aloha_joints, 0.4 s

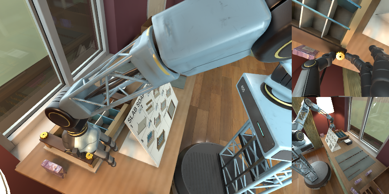R joints -41 55 -33 89 38 47 165, 762 250 115, 0 0 -100, -99 -13 0, 24, tips 0 -25 175, 30 94 176, 0 22 178, -30 94 176. Torso joints 603. Base. Camera 549 500 726, 4 -70 -72, -99 -12 6
[-0.722, 0.961, -0.582, 1.557, 0.665, 0.826, 2.887, 0.16, 0.000, -0.025, 0.175, 0.030, 0.094, 0.176, 0.000, 0.022, 0.178, -0.030, 0.094, 0.176, 0.603, 0.000, 0.000, 0.000]

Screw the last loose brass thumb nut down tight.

[-0.660, 0.927, -0.479, 1.561, 0.550, 0.785, 2.487, 0.17, 0.000, -0.026, 0.176, 0.030, 0.094, 0.176, 0.000, 0.023, 0.178, -0.030, 0.094, 0.176, 0.603, 0.000, 0.000, 0.000]
